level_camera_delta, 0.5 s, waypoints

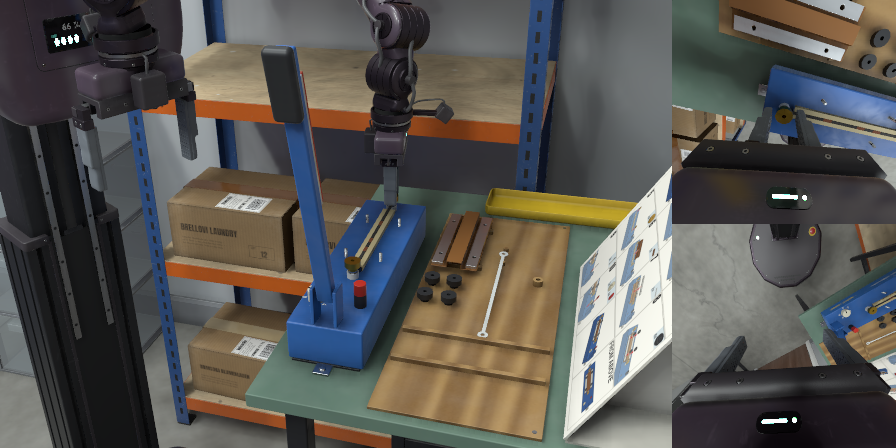R -232 352 843, 0 100 0, 72 0 69, 110. L 77 582 1232, 0 100 0, -15 0 -99, 33. Base. Camera 676, -1 46 89, 100 3 0

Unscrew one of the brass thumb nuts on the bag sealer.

R500500500500500500500 L500500500499635500500 B500500500
